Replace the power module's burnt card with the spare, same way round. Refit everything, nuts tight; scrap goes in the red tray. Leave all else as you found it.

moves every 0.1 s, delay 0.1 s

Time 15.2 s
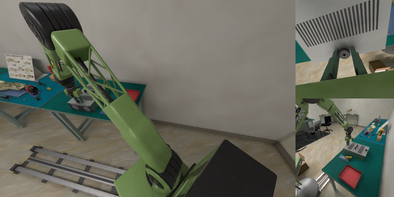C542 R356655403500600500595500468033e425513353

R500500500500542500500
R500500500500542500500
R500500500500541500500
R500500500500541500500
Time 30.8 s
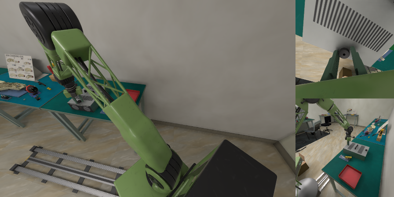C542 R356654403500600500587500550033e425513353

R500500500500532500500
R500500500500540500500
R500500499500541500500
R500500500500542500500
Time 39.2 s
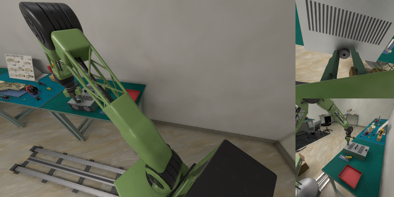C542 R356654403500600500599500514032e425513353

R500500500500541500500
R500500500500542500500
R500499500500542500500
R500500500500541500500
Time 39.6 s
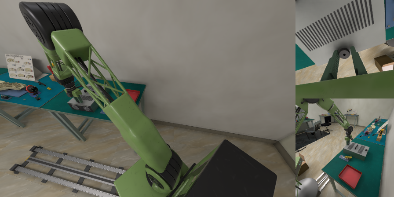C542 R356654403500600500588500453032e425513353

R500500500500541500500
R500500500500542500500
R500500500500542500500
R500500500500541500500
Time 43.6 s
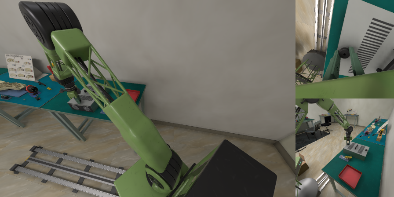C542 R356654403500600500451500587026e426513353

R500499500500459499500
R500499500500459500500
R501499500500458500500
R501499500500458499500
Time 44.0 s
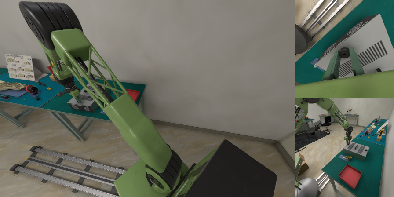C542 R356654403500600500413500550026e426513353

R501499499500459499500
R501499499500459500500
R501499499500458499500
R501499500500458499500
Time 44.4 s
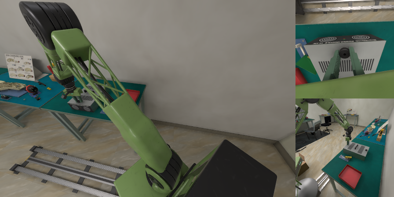C542 R356654403500600500402500482026e426513353

R501499499500459499500
R501499500501459499500
R501499500501458500500
R501499500501458499500
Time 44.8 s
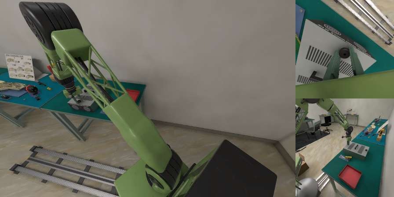C542 R356654403500600500425500434026e426513353

R502499500501459499500
R502499500501459500500
R502499500501458499500
R502499500501458499500
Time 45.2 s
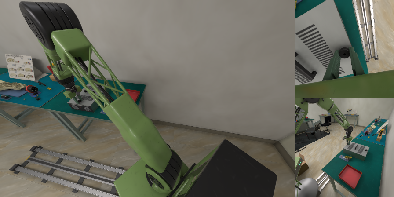C542 R356654403500600500477500403026e426513353

R502499500501459500500
R502499500501459500500
R502499500501458499500
R502499500501458500500
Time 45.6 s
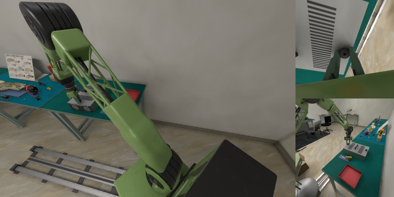C542 R356654403500600499545500411026e426513353

R502499501501458500500
R502499501501459500500
R501500500501459500500
R501500500500458499500
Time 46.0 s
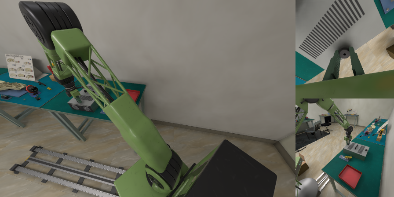C542 R356654403499600500585500447026e426513353

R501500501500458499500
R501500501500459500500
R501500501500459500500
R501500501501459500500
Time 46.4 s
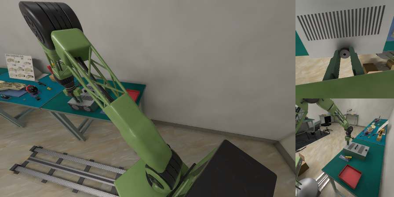C542 R356654403500600500599500514026e426513353

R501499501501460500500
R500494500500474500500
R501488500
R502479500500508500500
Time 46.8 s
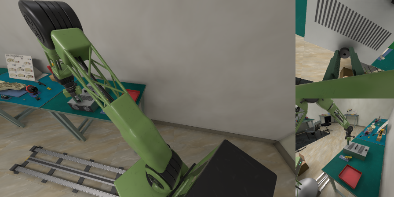C542 R356651403500600500587500550026e427511352

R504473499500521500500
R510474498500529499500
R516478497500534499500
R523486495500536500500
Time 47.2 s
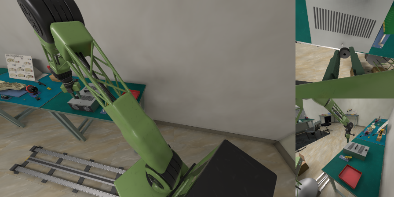C542 R360641402500600500599500512027e433505349

R529494494500536500500
R536503492500536500500
R540509491500536500500
R543511491500536500500
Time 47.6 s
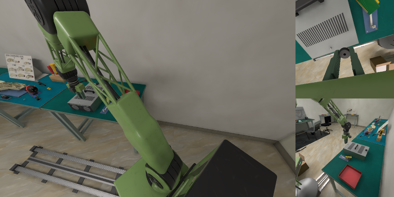C542 R375641399500600501591501459026e442499347

R543513491499536500500
R543513491499536500500
R543514491500537499500
R543513491500537499500
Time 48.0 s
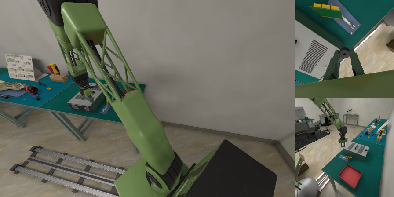C542 R391646396499600500563500422026e448495347

R543513491500536500500
R542515492499536500500
R539517491499536500500
R533522493500536499500
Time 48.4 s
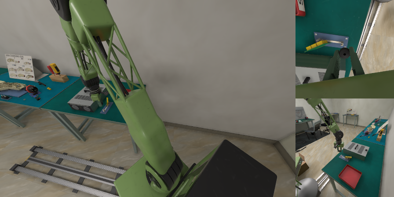C542 R412654392499600500506500400026e456492348

R527525494500536499500
R520530496500535500500
R515532497500534500500
R508531498500530500500
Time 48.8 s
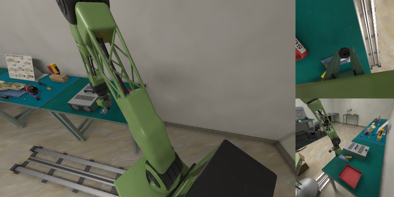C542 R421666390500600500455500411026e453497355

R505527499500523500500
R502521500500514500500
R500517500500506500500
R500510500
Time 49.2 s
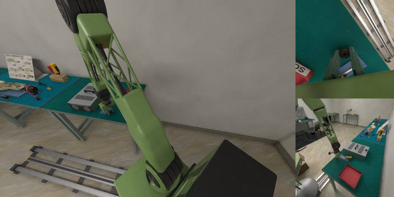C542 R422675389500600500436500424026e449502361

R500504500500500500514
hold
hold
hold
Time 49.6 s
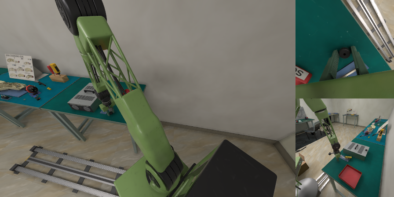C542 R422677389500600500435500424040e447504362

hold
hold
R500494500500504500500
R500486500500509500500
R500474501500517500500
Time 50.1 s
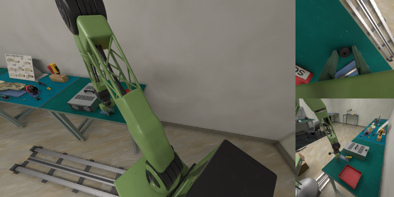C542 R422674389500600500431500428040e449502361

R498465503500524500500
R494461509500530500500
R490462515500534500500
R485469523500535500500
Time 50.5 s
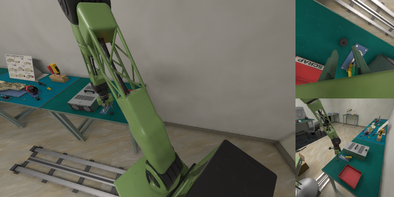C542 R420658393500600500407500463040e457493352

R480476530500535500500
R475485538500535500500
R473489542500535501500
R471492544500535501500
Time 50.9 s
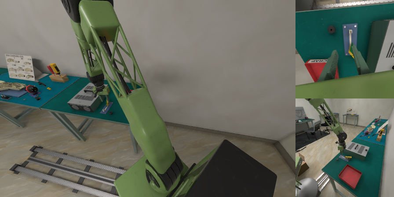C542 R411651406501600500400501509040e458494354

R471492545500534500500
R471492545501534500500
R471493545501534500500
R471493545501534500500
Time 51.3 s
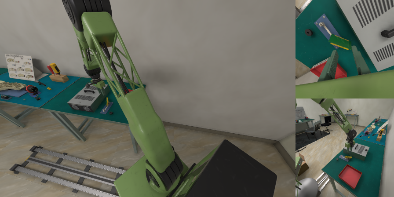C542 R397647428501600500421501562040e451503365

R470493545501535501500
R470492545501535501500
R471492545500534501500
R471493545500534500500
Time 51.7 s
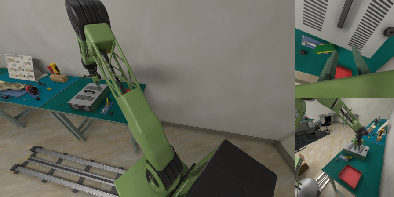C542 R386644445500600500457500590040e447510372

R471493544501535500500
R472497542501535500500
R475500539501534501500
R480507532500531501500
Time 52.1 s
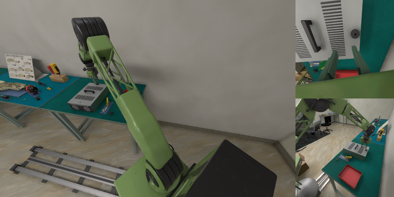C542 R373641465501600500513500599040e438527385

R486512522500526501500
R492515512501520500500
R497514504501514500500
R499509501
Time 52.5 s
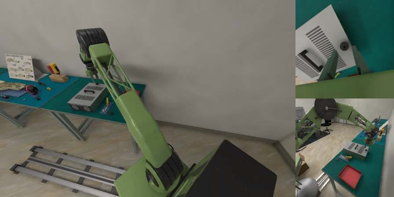C542 R369646472501600500542500591040e435534390

R500504500500502500500
hold
hold
hold
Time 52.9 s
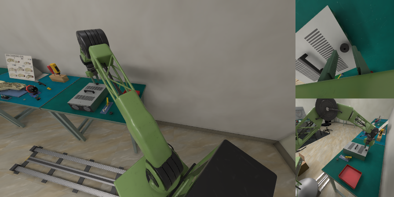C542 R369648472500600500545500589040e434535391

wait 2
R500504500
R500508500500500501496
R500513500
R500515500
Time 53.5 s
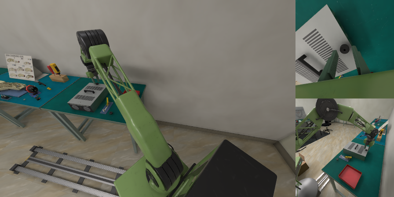C542 R369651472499600500545500589036e434536391

R500514500
R500509500
hold
hold
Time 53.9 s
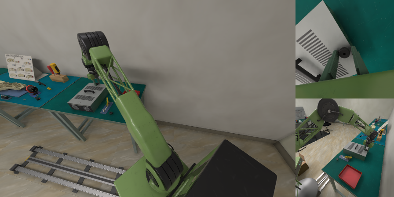C542 R369655472500600500545500589036e433538392

R500500500500500500480
hold
hold
hold
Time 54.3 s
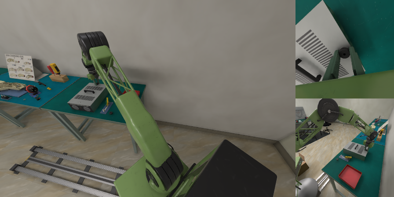C542 R369655471500600500545500589026e433538392

hold
hold
hold
hold
R500499500500483500500
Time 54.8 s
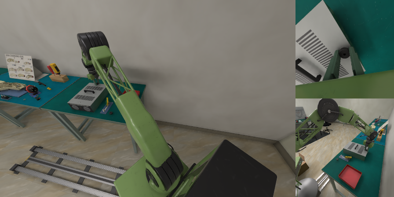C542 R369655471500600500545500589026e433538392

R500499500500466500500
R500499500500459500500
R500499500501458500500
R500499500501458500500
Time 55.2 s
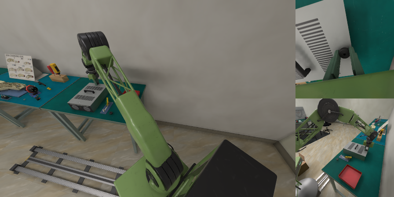C542 R369655471500600500507500600026e433538392

R500499500501459500500
R500499500501459500500
R500499500501458500500
R500499500501458500500
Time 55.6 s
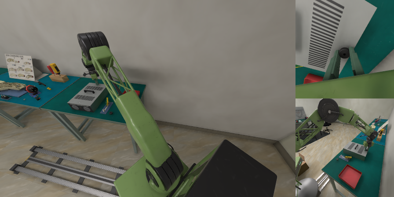C542 R369655472500600499448500585026e433538392

R500499499501459500500
R500499499501459500500
R500499499501458500500
R500499499501458500500
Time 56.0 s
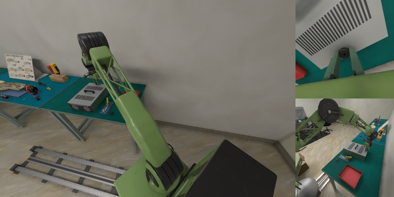C542 R368655472500600499405500531026e433538393

R500499499501459500500
R501499499501459500500
R501499499501458501500
R501499499500458500500
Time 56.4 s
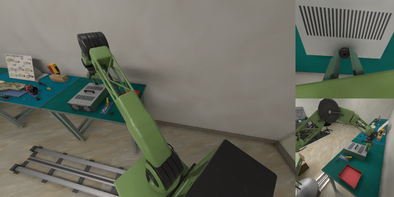C542 R368655472500600500402500478026e433538392

R501499499500459500500
R501499499500459500500
R501499499500458500500
R501499499500458500500
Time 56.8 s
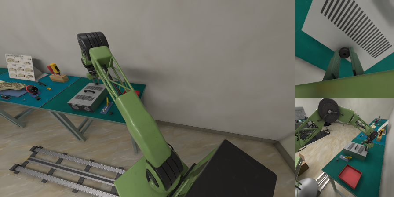C542 R368655472500600500434500425026e433538392

R501499499500459500500
R502499499500459500500
R502499500500459500500
R502499500500458500500
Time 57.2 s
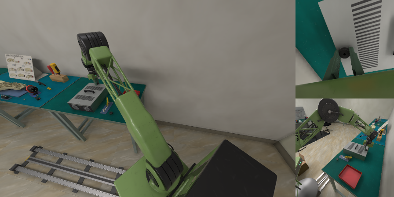C542 R368655472500600500497500400026e433538392

R502499500500458500500
R501499500500459500500
R501499500500459500500
R502499500500459500500
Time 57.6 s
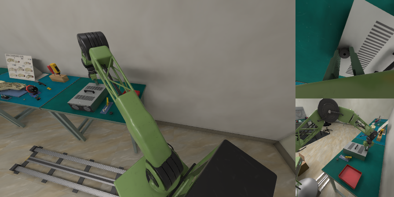C542 R368655471500600500556500417026e433538392

R502499501500458500500
R502499501500458500500
R501499501500459500500
R501499501500459500500
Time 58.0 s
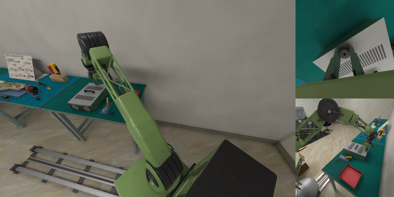C542 R368655471500600500594500465026e433538392

R501499501501459500500
R501499501501460500510
R501499501500474500507
R500500501500490500500
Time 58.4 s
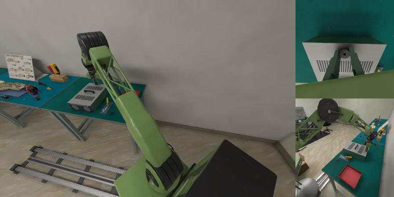C542 R368655471500600500597500523034e433538392

hold
R500500500501502500500
R501500500500516500500
R500500500500532500500
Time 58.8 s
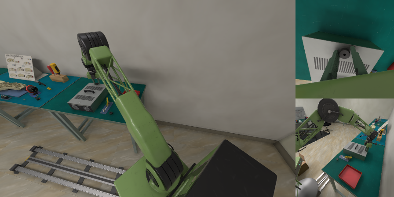C542 R369655472500600500597500523033e433538392

R500500500500540500500
R500500499500541500500
R500500500500541500500
R500500500500542500500
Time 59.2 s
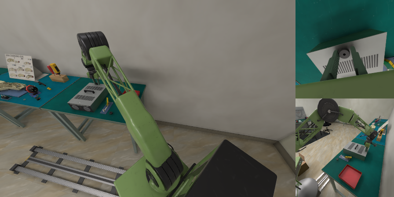C542 R369655472500600500594500465033e433538392

R500500500500542501500
R500500500500541501500
R500500500500541500500
R500499500500542500500
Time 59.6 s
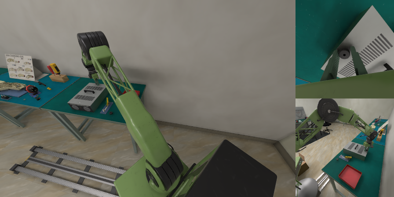C542 R369655472500600500556500417033e433537392

R500500500500542500500
R500500500499541500500
R499500500499541500500
R500500500500541500500
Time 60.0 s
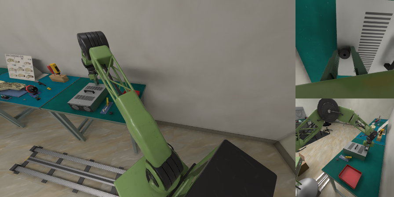C542 R369655472500600500497500400033e433538392

R500500500500541500500
R500500500500542500500
R500500500500542500500
R500500500500541500500
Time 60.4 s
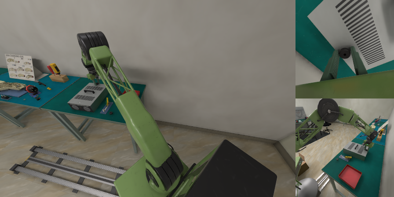C542 R369655472500600500446500416033e433538392

R500500500500541500500
R500500500500542500500
R500500500500542500500
R500500500500541501500
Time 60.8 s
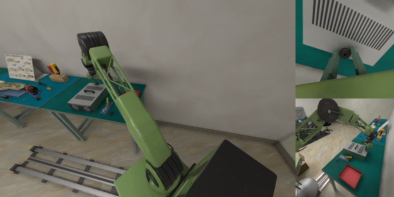C542 R368655472500600500407500463033e433538392

R500500500500541501500
R500499500500541500500
R500500500500542500500
R500501500500542500500
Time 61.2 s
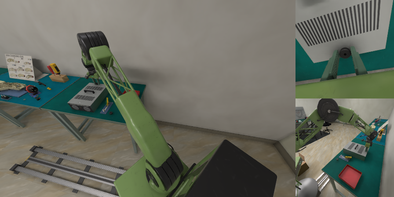C542 R368655472500600500403500524033e433537392

R500500500500541500500
R500500500500541500500
R500500500500541500500
R500500500500542501500
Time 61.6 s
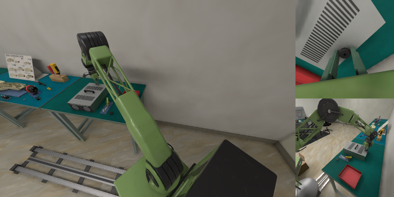C542 R369655472500600500441500581033e433538392

R500500500500542501500
R500499500500541500500
R500500500499541500500
R500501500499541500500
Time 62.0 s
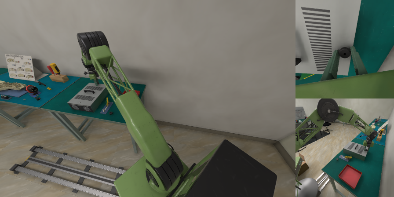C542 R368655472500600500499500600033e433538392

R500500500500540500489
R499500500500528500500
R500500500
R500500500500502500500
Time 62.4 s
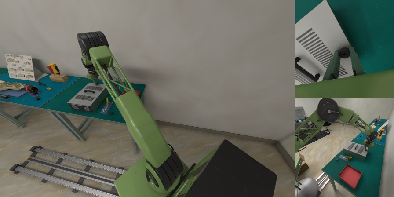C542 R368655472500600500545500589026e433538392

hold
R500500500500500500494
hold
hold
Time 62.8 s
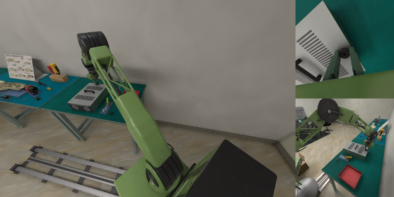C542 R368655472500600500545500589026e433538392

R500500500500483500500
R500500500500465500500
R500500500500458500500
R500500500500459500500
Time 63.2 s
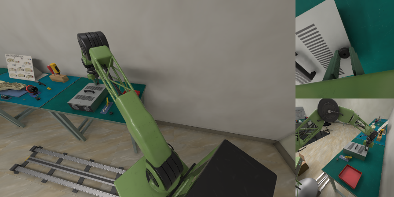C542 R368655472500600500514500599026e433538392

R500500500500459500500
R500500500500458500500
R500500500501458500500
R500500500501459500500
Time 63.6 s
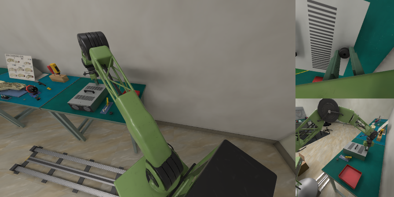C542 R368655472500600500454500589026e433538392

R500500500500459500500
R500500500501459500500
R500500500501458500500
R500500499500458500500
